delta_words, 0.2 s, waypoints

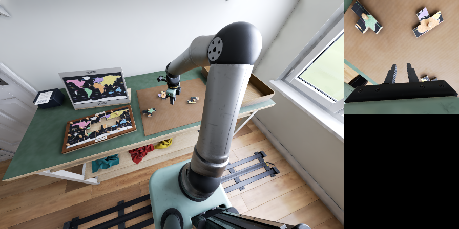R 5 553 521, 0 100 0, 35 0 94, 28. Base. Camera 631, 0 80 59, 100 0 0

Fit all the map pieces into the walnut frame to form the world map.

R right 29 down 1 away 10 ccw 9 B500500500
